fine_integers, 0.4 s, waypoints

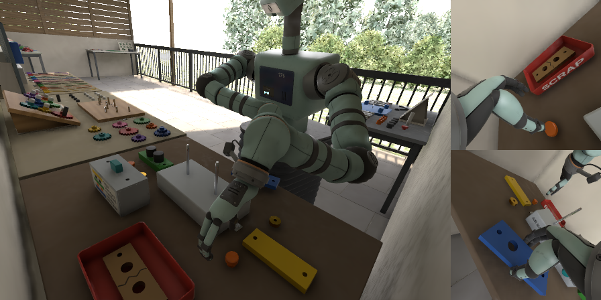R 363 211 815, 0 0 -100, 86 50 0, 49, tips 13 9 105, 20 70 106, 5 70 105. L 622 407 870, 1 -1 -100, -93 -36 -1, 64, tips 13 -1 105, 20 -78 105, 5 -78 105. Base. Camera 785 632 1185, -52 -73 -44, -84 55 7
36252,21118,81451,-15670,-27228,61,4898,1301,867,10461,2037,7030,10555,546,7019,10518,62220,40716,87034,25841,-17782,298,6429,1259,-88,10467,2038,-7755,10534,511,-7799,10533,0,0,0

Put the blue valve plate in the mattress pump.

36253,21103,81447,-15780,-27175,-4,3444,1361,2452,10298,1916,6281,10456,523,6075,10349,62220,40716,87034,25845,-17785,298,6460,1273,-13,10462,2035,-7775,10532,505,-7776,10531,2284,-5377,2200
